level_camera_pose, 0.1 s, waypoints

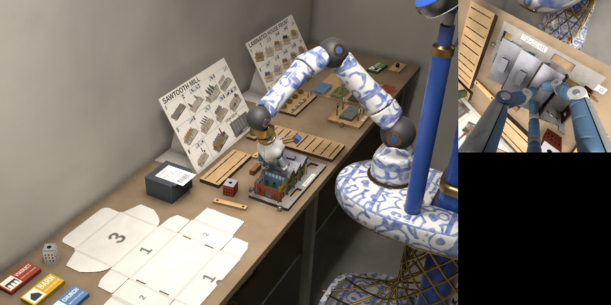R 155 1096 1672, 30 90 33, -47 44 -77, 17, tips 0 -3 144, 20 10 146, -20 10 146. Base. Camera 1180, -1 53 85, 100 1 0
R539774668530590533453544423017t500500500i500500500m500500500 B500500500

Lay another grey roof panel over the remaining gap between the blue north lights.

R539776668526590535453544423002t500504498i484496494m515496494 B500501501
